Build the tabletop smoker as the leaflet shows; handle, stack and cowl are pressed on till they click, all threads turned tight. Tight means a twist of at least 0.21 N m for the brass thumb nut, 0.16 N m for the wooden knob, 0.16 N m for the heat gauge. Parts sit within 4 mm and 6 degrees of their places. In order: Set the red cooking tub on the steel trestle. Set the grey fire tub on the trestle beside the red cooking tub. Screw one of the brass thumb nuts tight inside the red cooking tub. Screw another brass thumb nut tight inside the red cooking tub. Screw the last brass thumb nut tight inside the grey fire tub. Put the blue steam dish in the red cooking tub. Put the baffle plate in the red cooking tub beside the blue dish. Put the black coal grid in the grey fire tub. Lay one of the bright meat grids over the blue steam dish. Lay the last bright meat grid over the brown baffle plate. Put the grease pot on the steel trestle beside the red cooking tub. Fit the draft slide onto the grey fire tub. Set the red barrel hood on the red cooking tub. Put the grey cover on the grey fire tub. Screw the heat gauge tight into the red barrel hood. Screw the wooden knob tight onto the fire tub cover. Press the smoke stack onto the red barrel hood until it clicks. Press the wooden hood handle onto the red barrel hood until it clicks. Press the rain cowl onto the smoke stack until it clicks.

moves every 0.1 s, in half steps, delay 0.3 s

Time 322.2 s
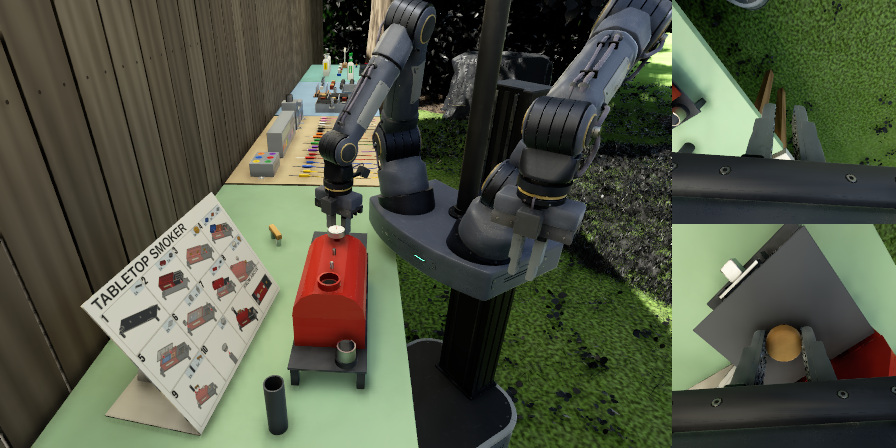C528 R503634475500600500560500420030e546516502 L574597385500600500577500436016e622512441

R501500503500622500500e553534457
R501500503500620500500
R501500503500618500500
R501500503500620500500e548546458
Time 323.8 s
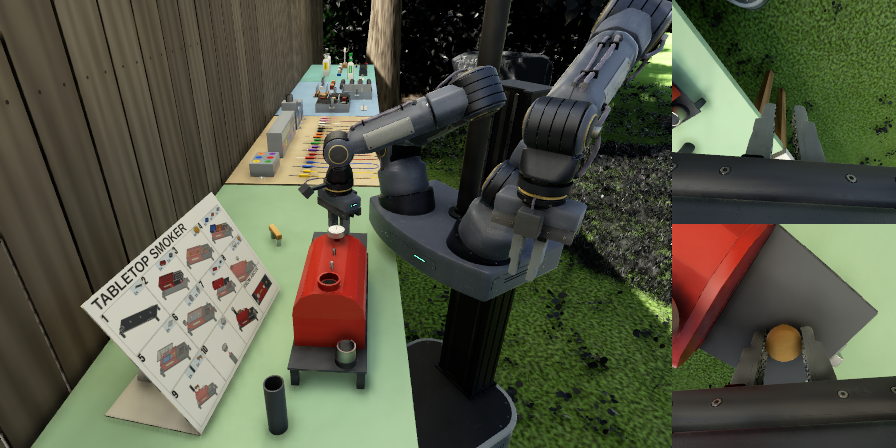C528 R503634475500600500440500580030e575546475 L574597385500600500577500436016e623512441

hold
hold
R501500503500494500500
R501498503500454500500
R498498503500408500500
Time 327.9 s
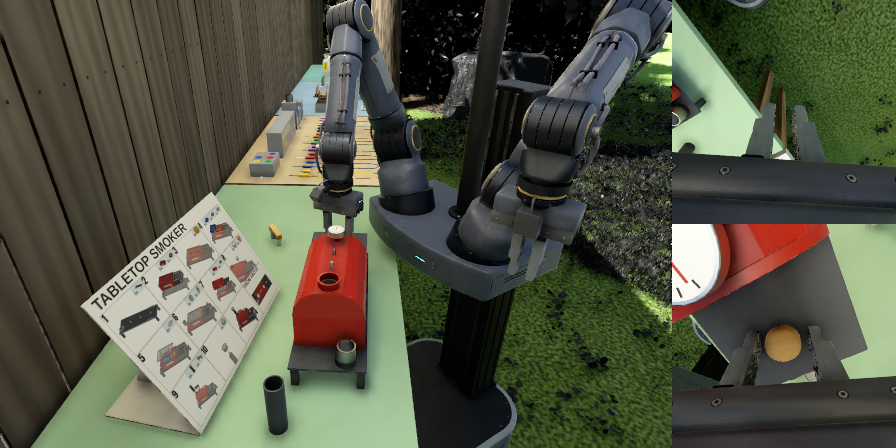C528 R503634475500600500411500545043e511516525 L574597385500600500577500436016e623512441

hold
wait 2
R502498501499506502500
R502498501499546502495e519492488
R501498503500592500500
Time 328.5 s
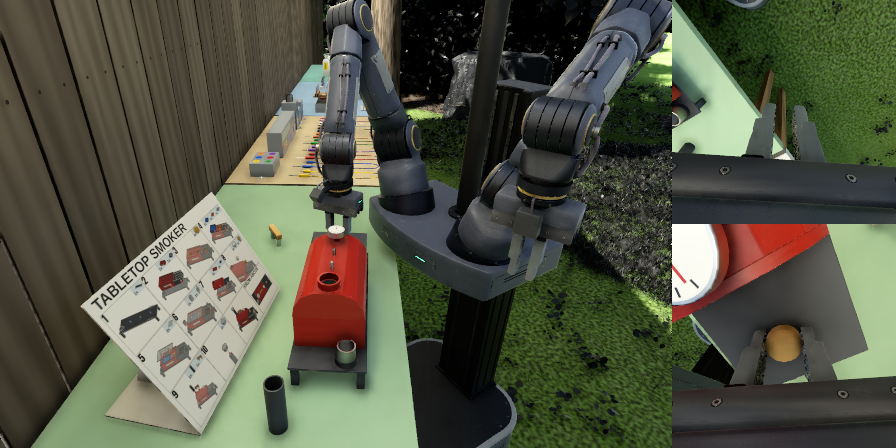C528 R503634475500600500411500545030e510516525 L574597385500600500577500436016e623512441

R501498503500616500500
R501498503500620500500
R502498501500618500500e538494478
R502500501500618500500
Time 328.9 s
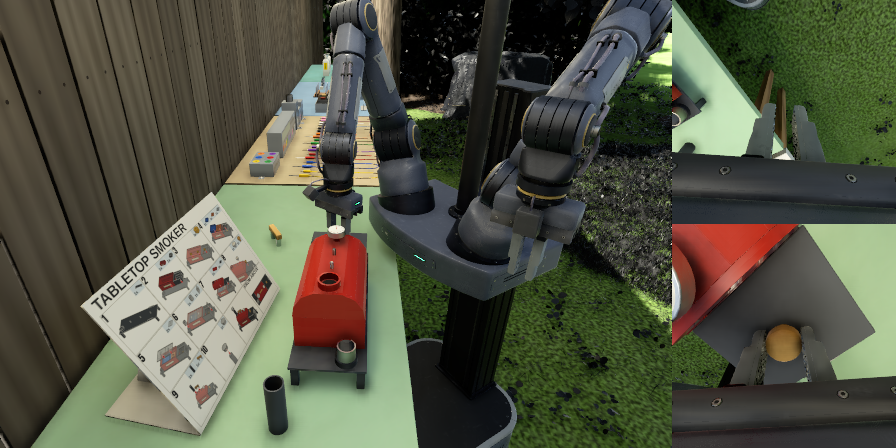C528 R503634475500600500440500580030e515514522 L574597385500600500577500436016e622512441

R502500501500620500500
R501500503500622500500
R501500503500620500500e541498473
R501500503500618500500
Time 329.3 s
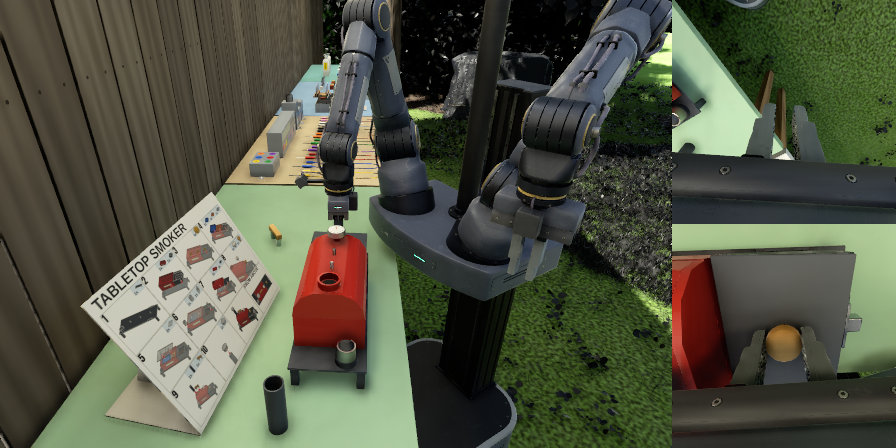C528 R503634475500600500524500597030e523513517 L574597385500600500577500436016e623512441

R501500503500618500500
R501500503500618500500e546504469
R501500503500620500500
R501500503500622500500
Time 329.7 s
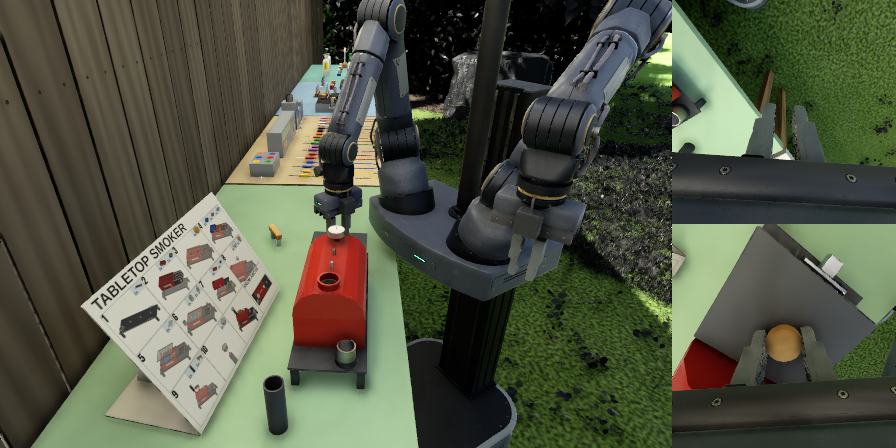C528 R503634475500600500591500541030e531513512 L574597385500600500577500436016e623512441

R501500503500622500500
R501500503500618500500e552514463
R501500503500620500500
R503500502500618500500
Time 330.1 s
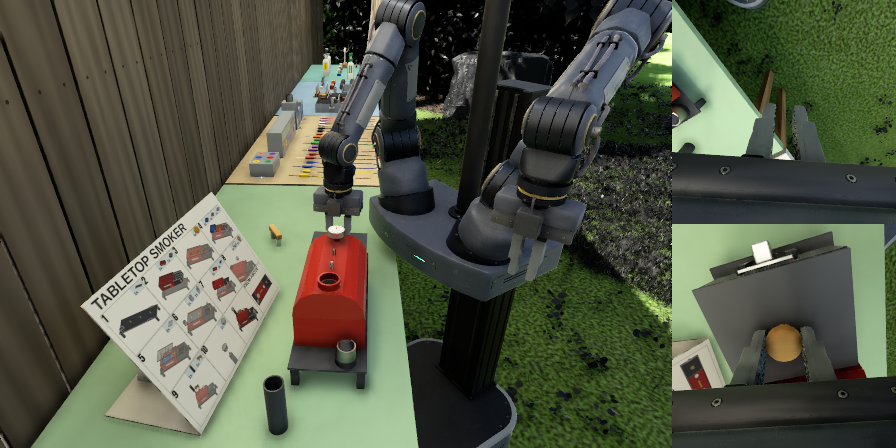C528 R503634475500600500593500464030e539514507 L574597385500600500577500436016e623512441

R503500502500618500500e552524459
R501500503500620500500
R501500503500618500500
R501500503500618500500e551538461
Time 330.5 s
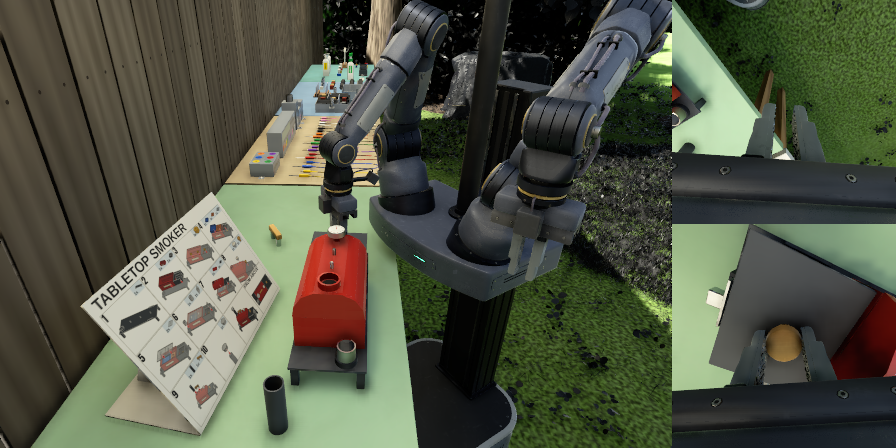C528 R503634475500600500531500405030e549517499 L574597385500600500577500436016e623512441

R501500503500618500500
R501500503499620502500
R501500503499620502500e541546462
R500500504500622500500
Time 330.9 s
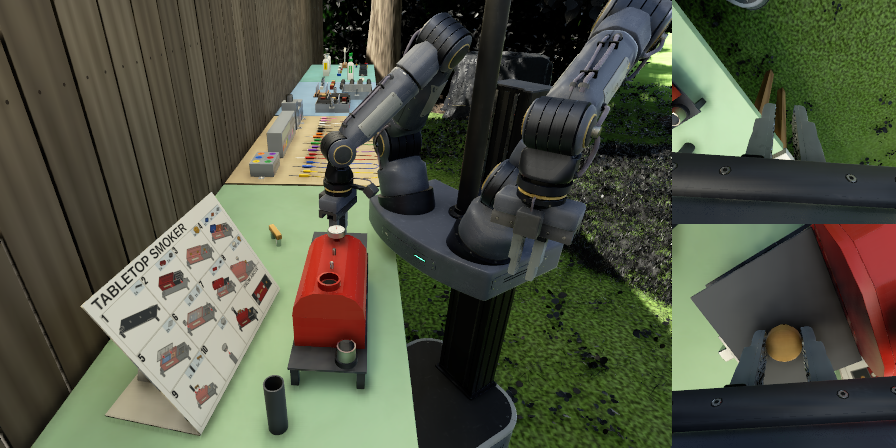C528 R503634475500600500436500423031e563527488 L574597385500600500577500436016e623512441

R500500504498620499500e532550465
R502500504498624499500
R502500504500622500500
R502500504500618500500e523550472
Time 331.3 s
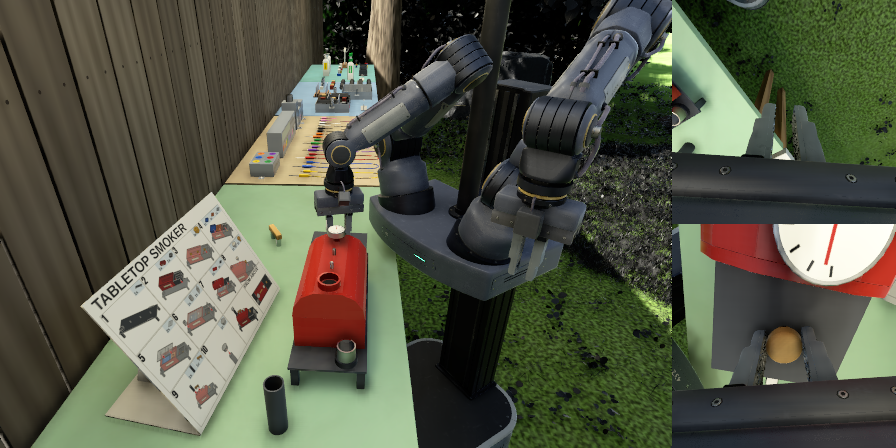C528 R503634474499600500401499489031e569534482 L574597385500600500577500436016e622512441

R502502504500578500500
hold
R503502502499506497500
hold
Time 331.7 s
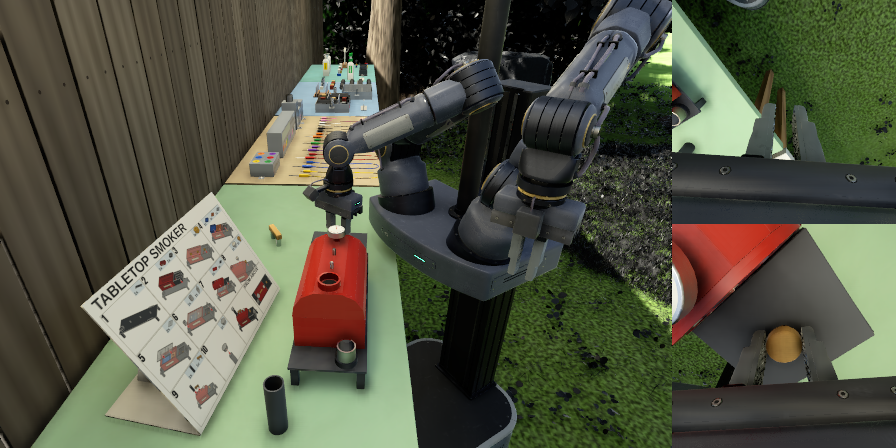C528 R503634475499600500430500571031e575545475 L574597385500600500577500436016e622512441

R503500502500504500500
R503500502500522500500
R503500502498540499500
R503500502499532497500
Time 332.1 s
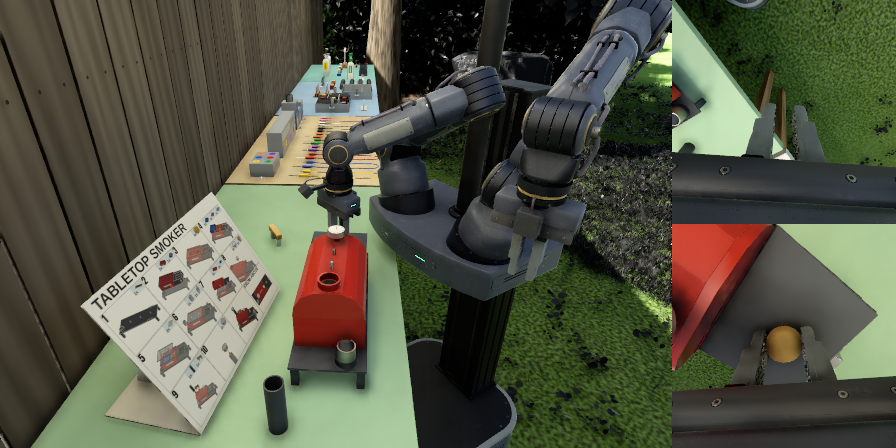C528 R503634475500600500439500580030e575546474 L574597385500600500577500436016e622512441

hold
R502500501500504500500
hold
hold
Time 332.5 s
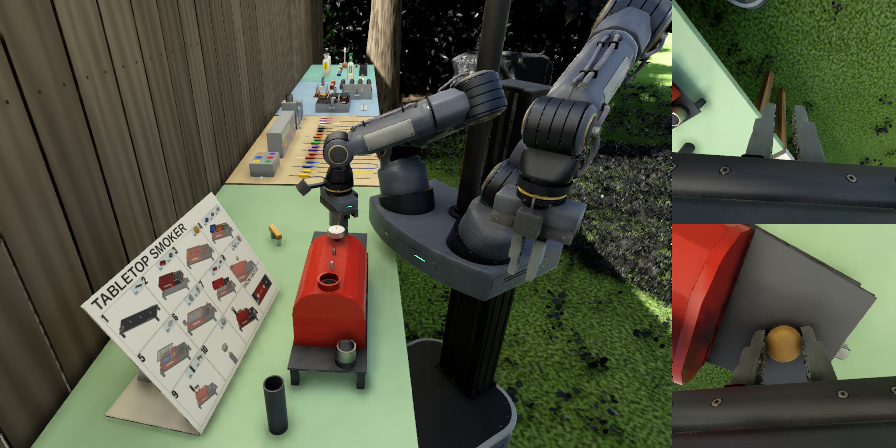C528 R503634475499600500456500590030e576548474 L574597385500600500577500436016e622512441

R502500501500500500513
hold
hold
hold
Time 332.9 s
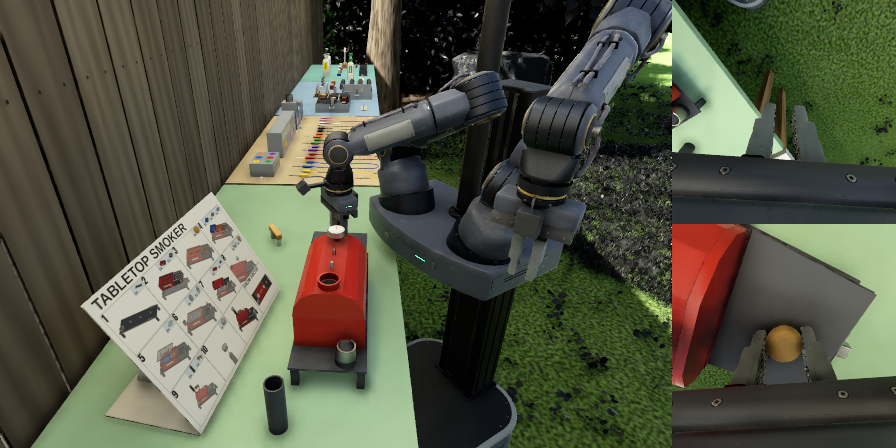C528 R503634475499600500458500591030e576548474 L574597385500600500577500436016e622512441

R500500504500498500500 L499498502500500500540
R500500504500486500500 L496498491
R501500503500470500500e495492504 L492498474
R501500503501444498500 L485500451
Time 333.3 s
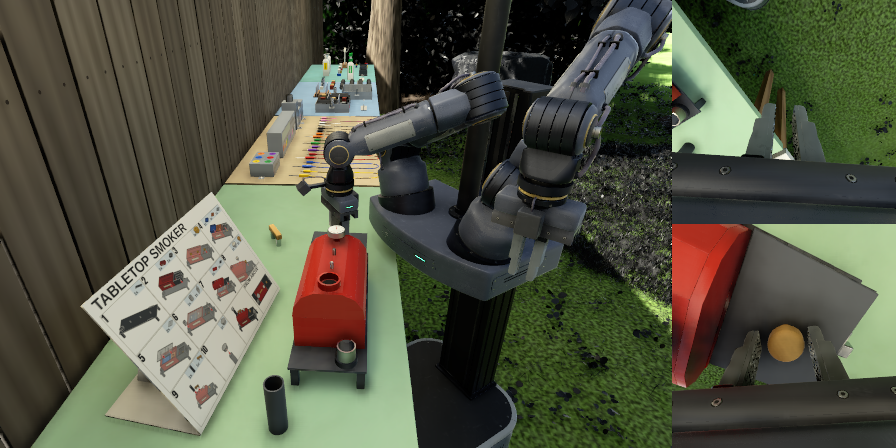C528 R503634474499600500457500591043e576548474 L574597385500600500577500436016e622512441

R501500503501420498500e486472515 L476500435
R499498502500404500500 L459506448500504500500
R501498503500396500500 L443516471498508499500
R500498504500392500500e477458524 L417526491497512501500
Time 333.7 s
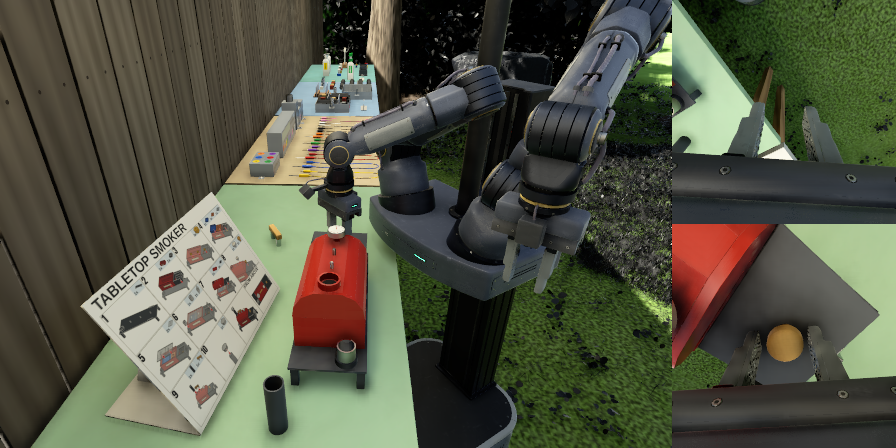C528 R503634475500600500426500567043e574544476 L571597375500600500577500436050e616512433

R500500504500394500500 L396534499499516502500
R501500503500392500500 L382540503499518502500
R502500501500394500500e468460530 L382542503500518500500
R501498503500394500500 L384542504500518500500
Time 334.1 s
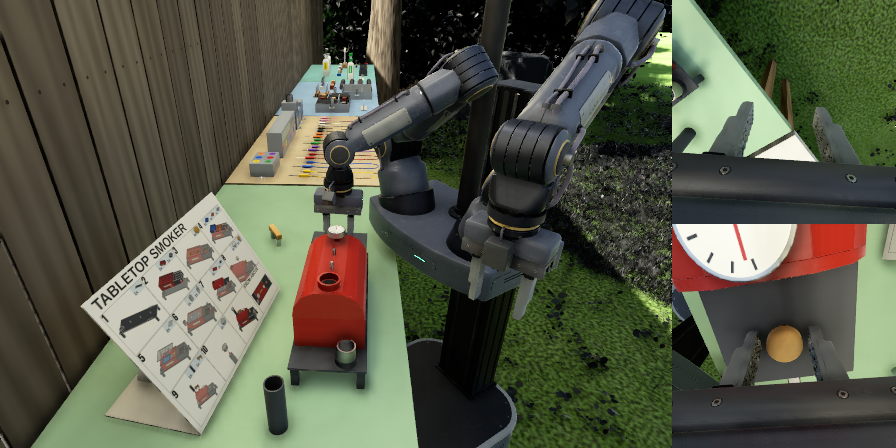C528 R503634475500600500400500494043e569535481 L554602371500600500571500430056e604513421

R501498503500392500500 L382542503499518502500
R501498503500394500500e462466533 L384540504499518502500
R501500503500394500500 L384540504499518502500
R502500501500392500500 L382540503499518502500
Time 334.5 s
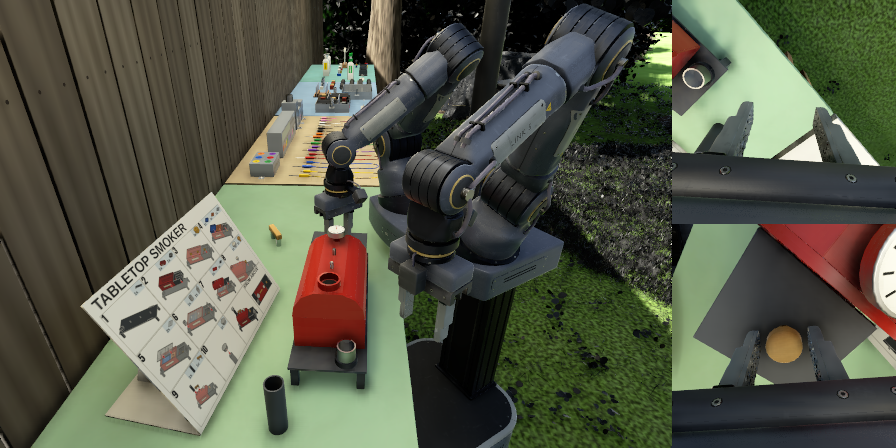C528 R503634475500600500435500424043e562526489 L528612371501600501561500421056e586519410

R501498503500392500500e455472534 L380540503499518502500
R501498503500394500500 L382540503499518502500
R501498503500394500500 L385542502499518502500
R501498503500396500500 L395542501497516501500
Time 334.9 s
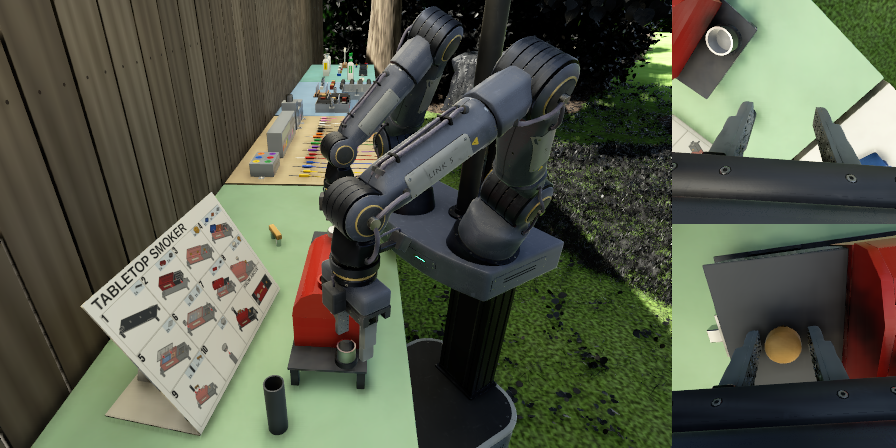C528 R503635475500600500509500400043e553519496 L502621371500600501550500413056e566530403

R501498503500398500500e460488528 L404544501497514501500
R501500503500418500500 L441540502499510502500
R501496503500438500500 L474534501
R501480505500466500500 L496518500
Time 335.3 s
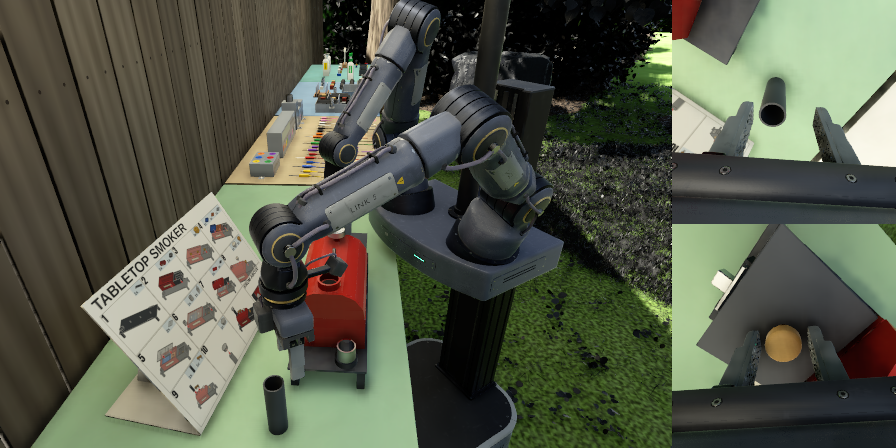C528 R503634475500600500570500429043e545515502 L481630371501600500540500408056e550542401

R497460512500494500500
R483446541500516500500
R465442572500534500500
R453444595500544500500e507480574
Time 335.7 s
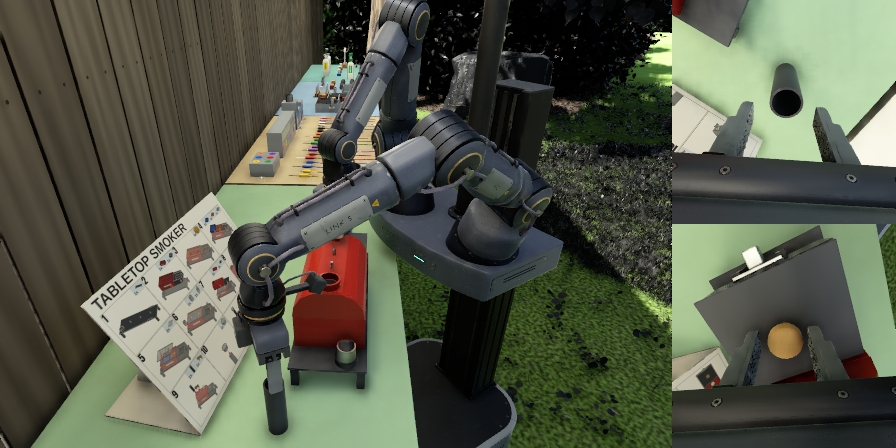C528 R502630476500600500592500460043e541512510 L475636371500600500537500407056e543550401

R450446608502548501500
R453448616502548501500
R456452618502546501500 L502498501
R460456618502542501500e515498569
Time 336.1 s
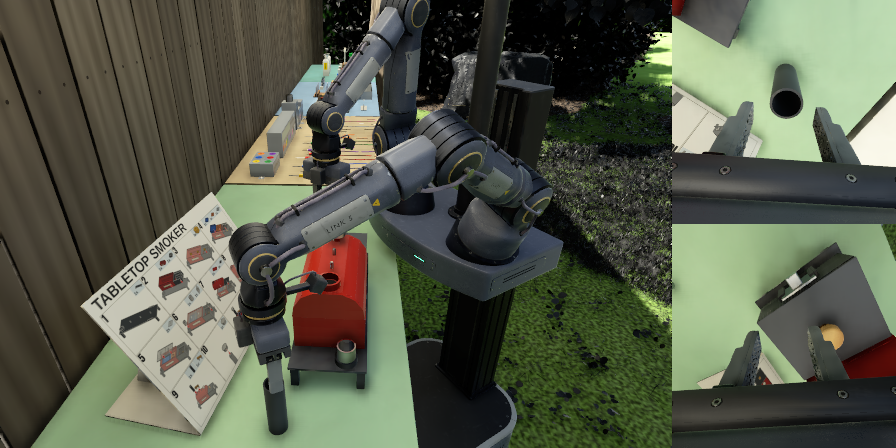C528 R493618494500600499576500435043e543508528 L475636371500600500537500407056e543550401

R467460611502538501500e530500524
R469458612502538501500e532502493
R468456618502540501500
R469458619502538501500
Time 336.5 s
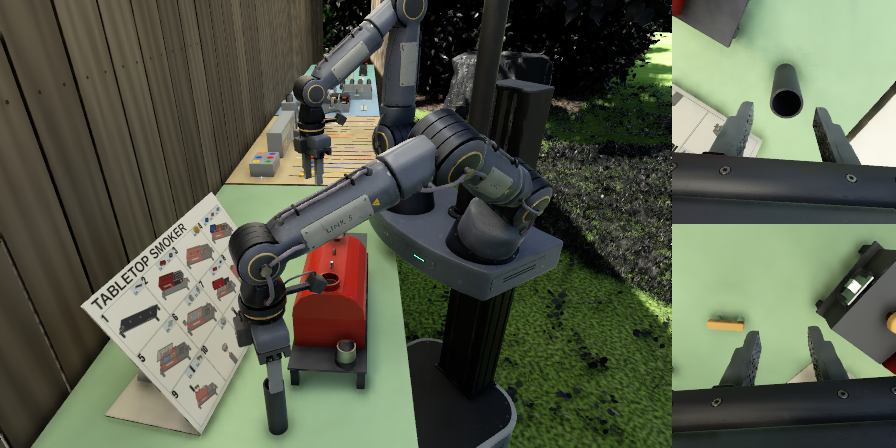C528 R485610516500600499556499417043e544507541 L475636371500600500537500407056e543550401

R470458617502536501500
R478466596502530501500
R486478566502522501500
R493488535502512501500
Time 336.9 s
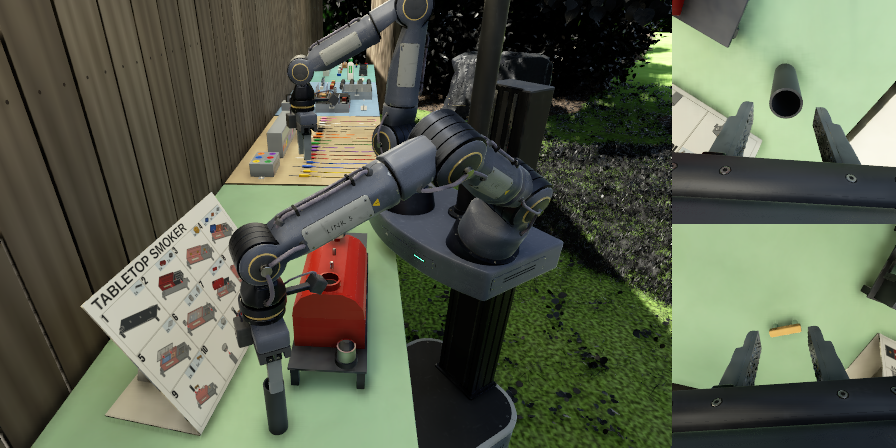C528 R478600543500600499528500404043e548507539 L475636371500600500537500407056e543550401

R498492515
hold
R502498501500500500500
hold
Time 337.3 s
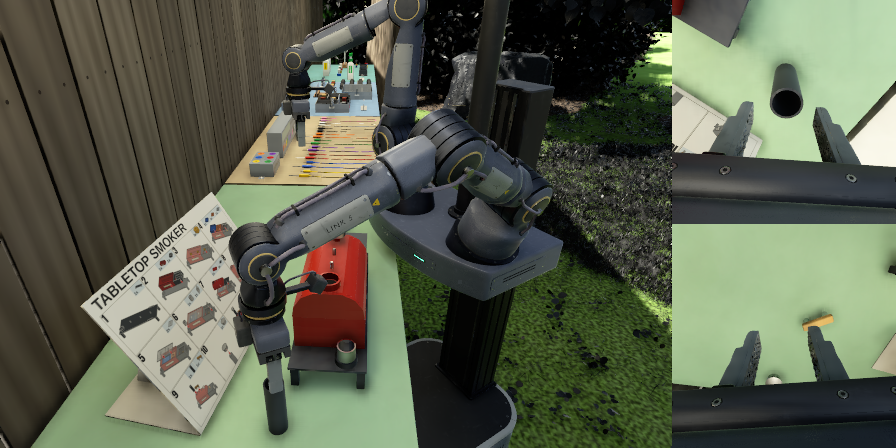C528 R475597552500600500518500402043e546507539 L475636371500600500537500407056e543550401

hold
hold
hold
R503498499 L503498499
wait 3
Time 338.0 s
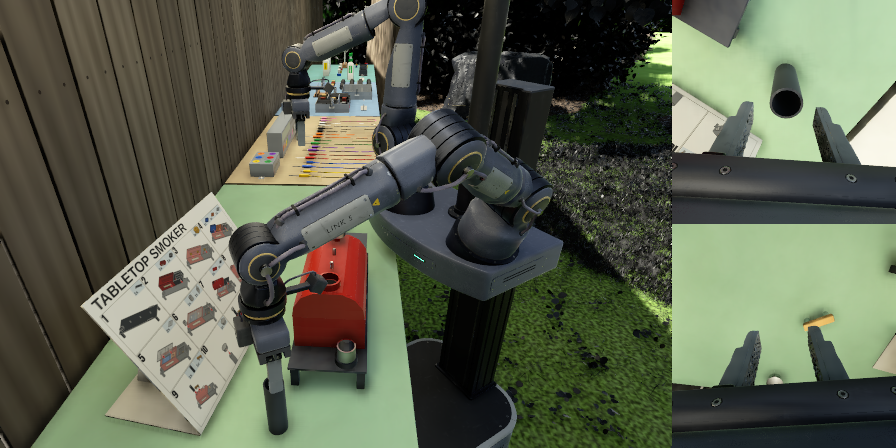C528 R475597553500600500518500402043e546507539 L475636371500600500537500407056e543550401

L504514500
L504532500
L504542500
L503544499
L503540499
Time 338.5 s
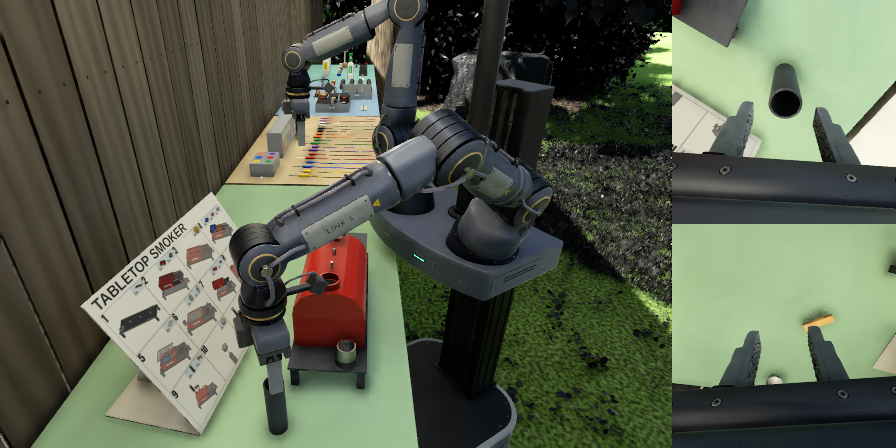C528 R475597552500600500518500402043e546507538 L475637371500600500537500407056e543551400

L502534501
L502520501
hold
hold
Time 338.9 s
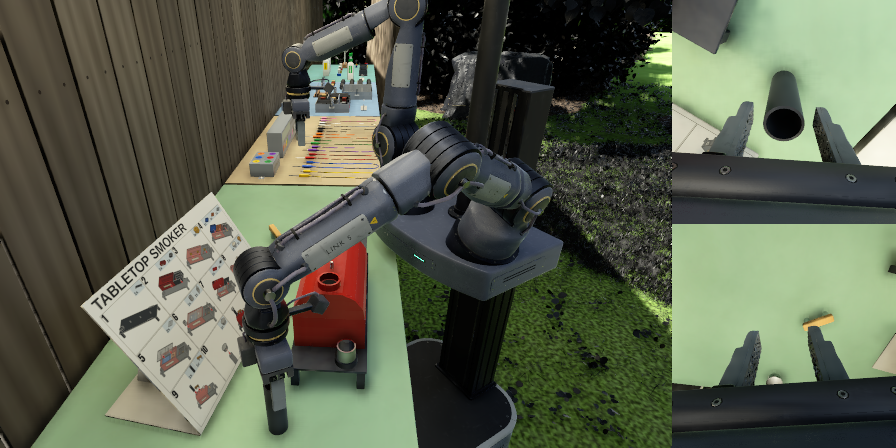C528 R475597552500600500518500402043e546507538 L476648371500600500537500407056e541556399

L502498501500502500468
hold
L502498501500500500500
hold
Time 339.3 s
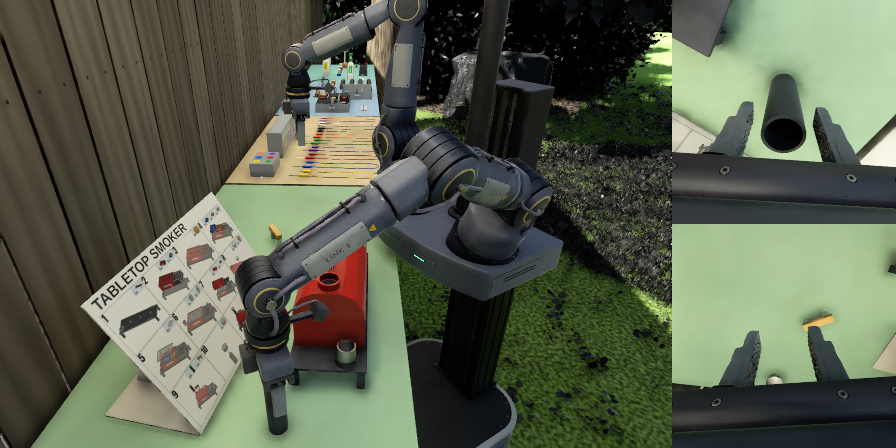C528 R475597552500600500518500402043e546507538 L476649371500600500537500407056e541556399

hold
hold
hold
hold
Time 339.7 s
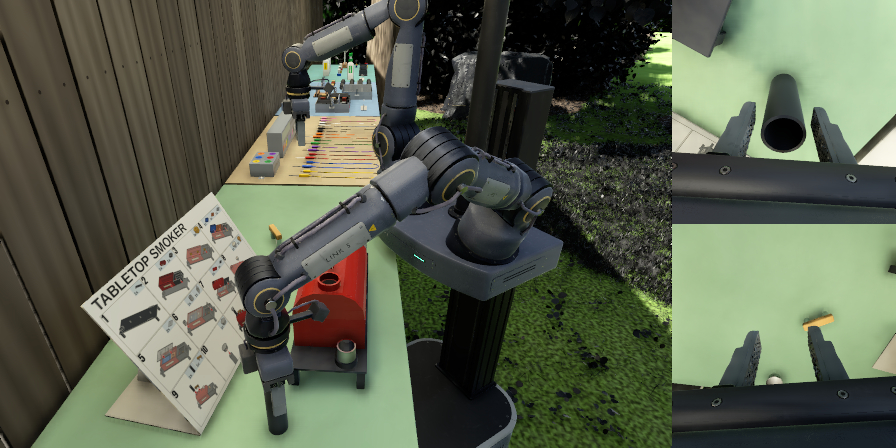C528 R475597552500600500518500402043e546507538 L476649371500600500537500407045e541556399

L502496501
L502488501
L502474501
L501456503
L502442501
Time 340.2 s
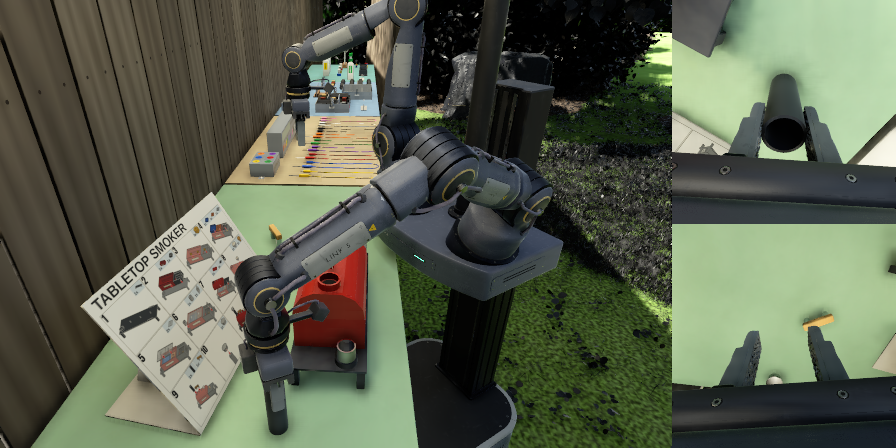C528 R475597552500600500518500402043e546507538 L476649371500600500537500407035e541556399

L502450501
L502466501
R503500499 L502484501
hold
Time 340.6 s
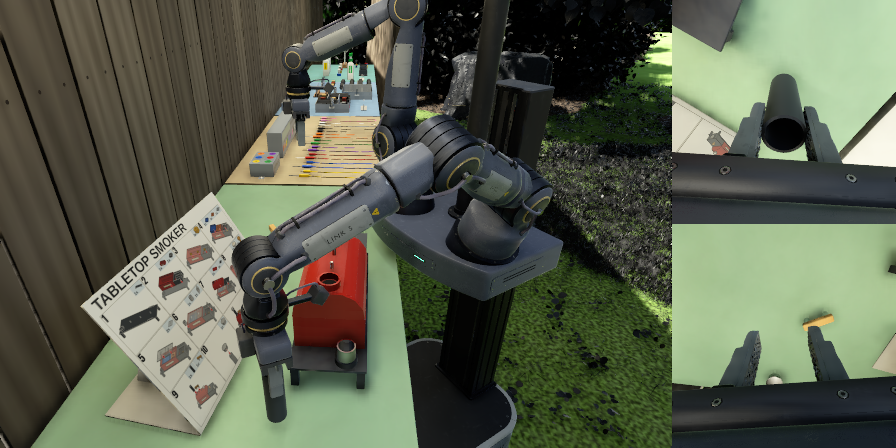C528 R475597552500600500518500402043e546507538 L476640371500600500537500407035e542552400

L502498501
hold
L503494502
L505482508500502500500
L509464517500504500500
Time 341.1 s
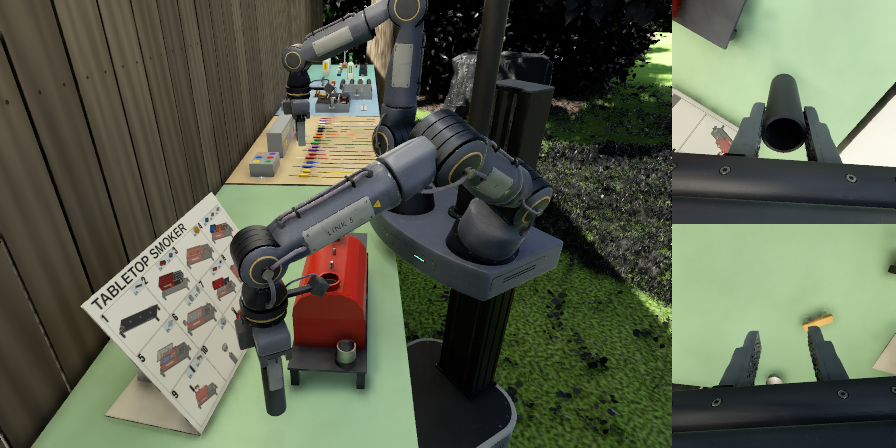C528 R475597552500600500518500402043e546507538 L476637371500600500537500407035e543550400

L518434532500510500500
L526408546500514500500
L530390555500518500500
L533388559500520500500
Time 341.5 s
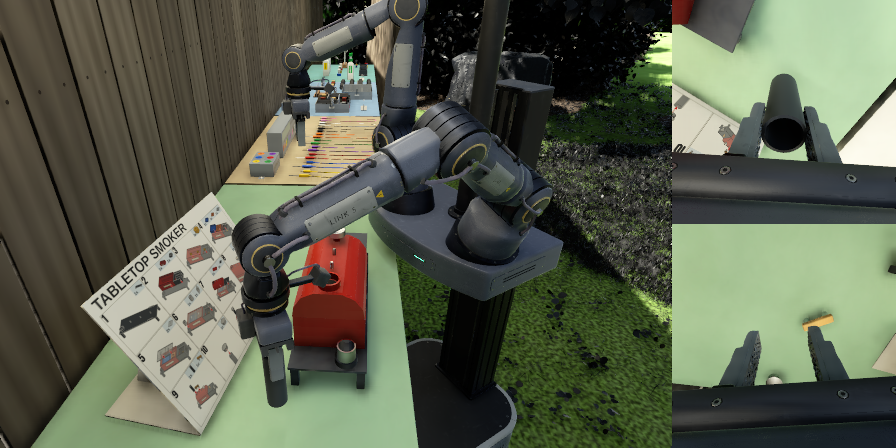C528 R475597552500600500518500402043e546507538 L477632373500600500535500406035e544548401

L536388565500520500500
L541394573501522498500
L545408582501526498500
L546428587501528498500
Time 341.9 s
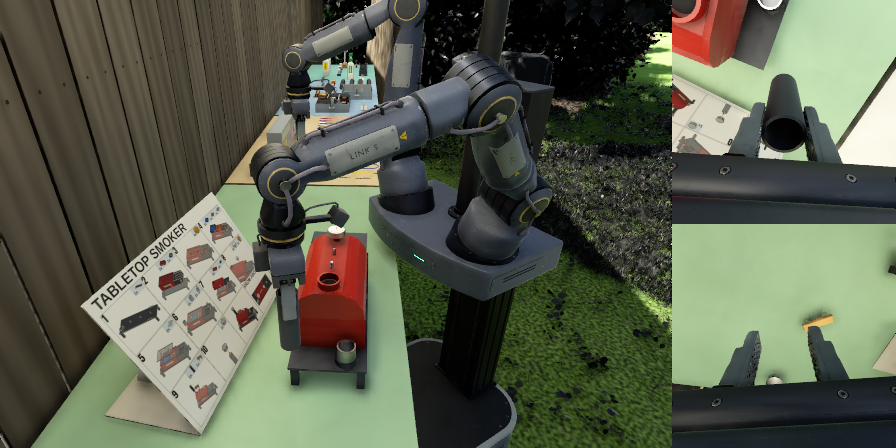C528 R476597552500600500518500402043e546507538 L483609385499600499522500402035e555533407

L549456589500530500500
L546484583500528500500
R502498501 L531508553501518498500
L514522524501508498500
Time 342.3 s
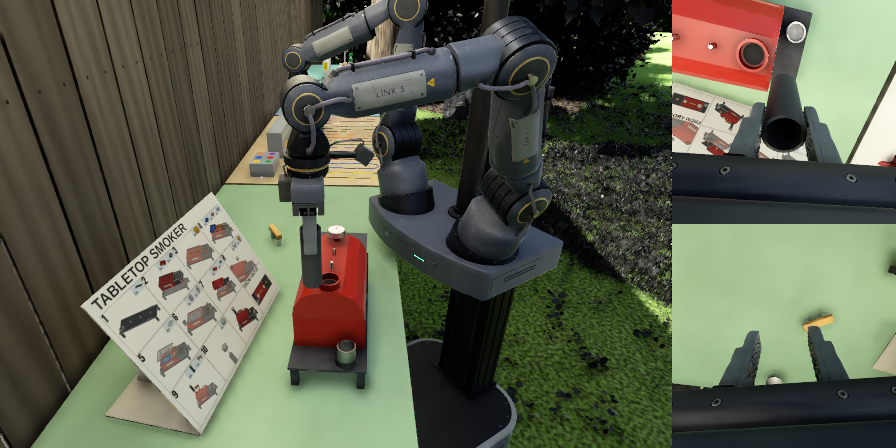C528 R476597552500600500518500402043e546507538 L494591405500600499499499400035e571519416

L505518508
hold
hold
hold
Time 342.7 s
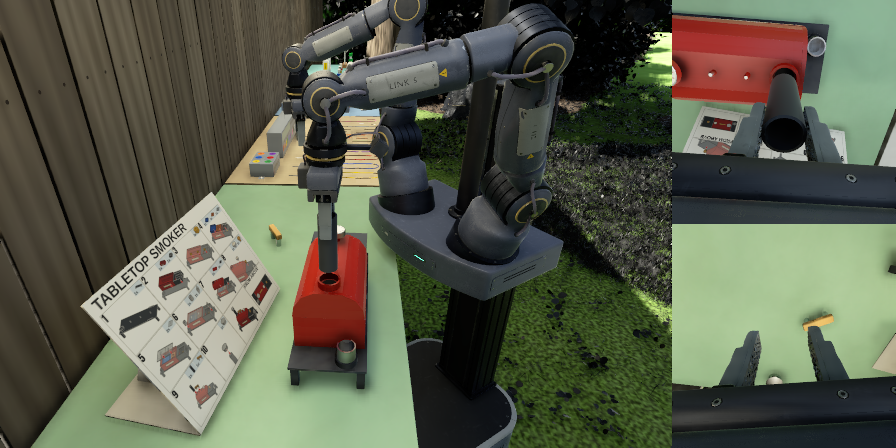C528 R475597552500600500518500402043e546507539 L498594412500600500491500400035e574518417

L503508499
L504518498501500503500
L504522498
L503522499e497506489
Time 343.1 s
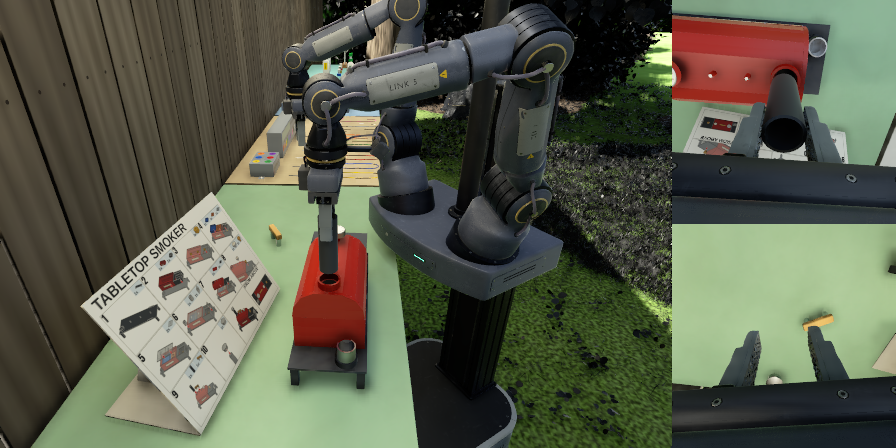C528 R475597552500600500518500402043e546507538 L498594412500600500491500400035e574518417

L502520501
L502518501
L502514501
L503510499
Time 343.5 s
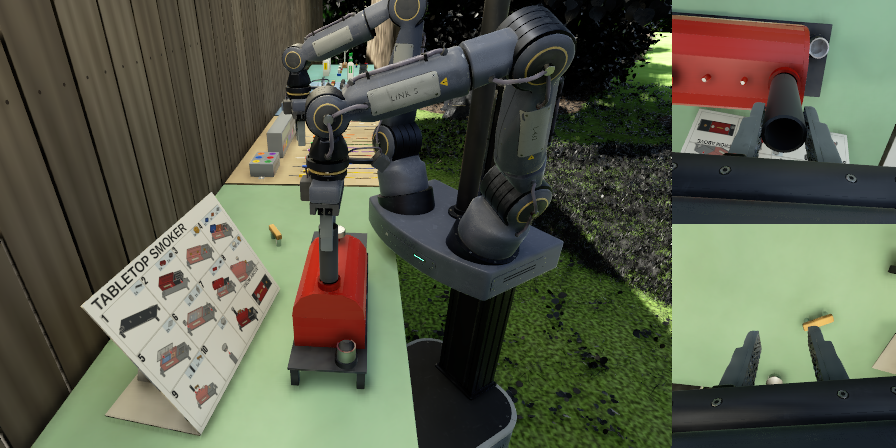C528 R475597552500600500518500402043e546507538 L498599412499600500491500400035e574518416

L503504499
L502500501
hold
hold
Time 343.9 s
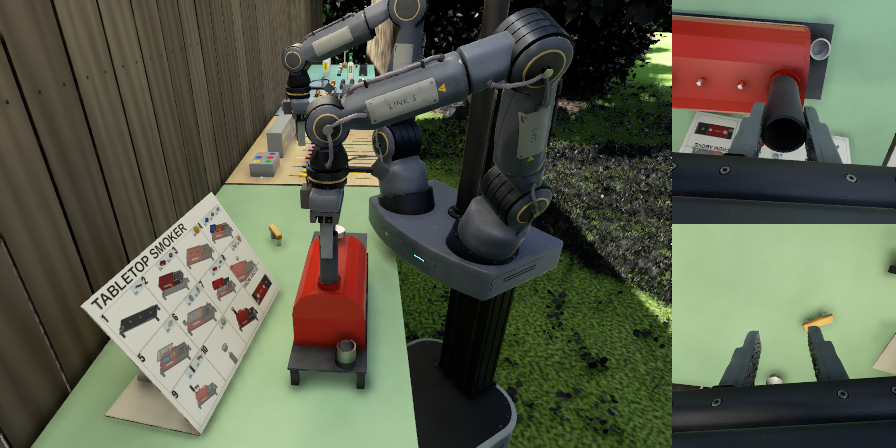C528 R475597552500600500518500402043e546507538 L498602412499600500491500400035e573519415

L502508501
L502516501
L502524501
L502532501
L503534499
hold
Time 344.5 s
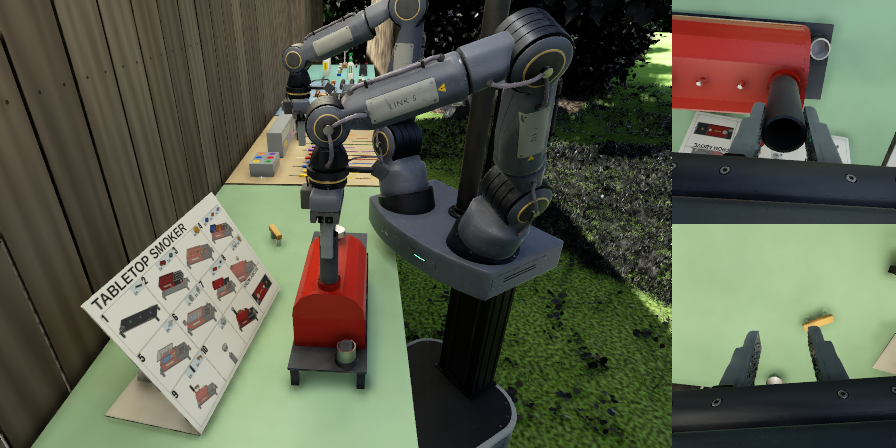C528 R476597552500600500518500402043e546507539 L498602412499600500491499400035e573519415

hold
hold
L505518499
L505512499
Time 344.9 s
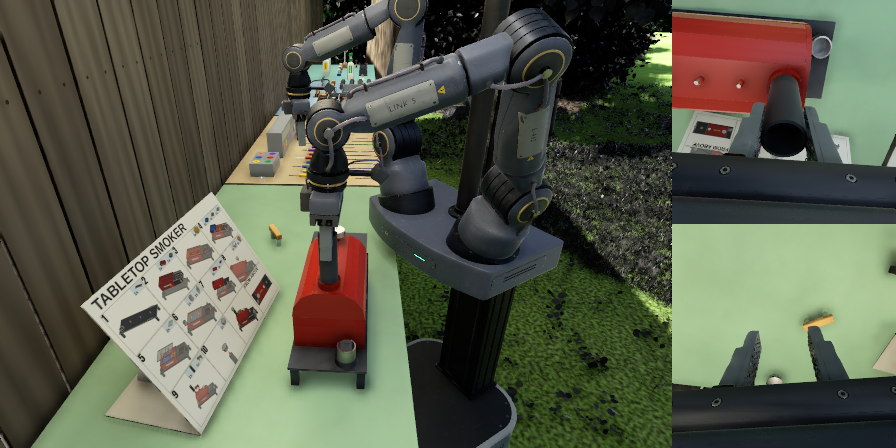C528 R476597552500600500518500402043e546507539 L498603412498600500491499400035e573519415

L505506499
L504502500
L504498500
L506496501
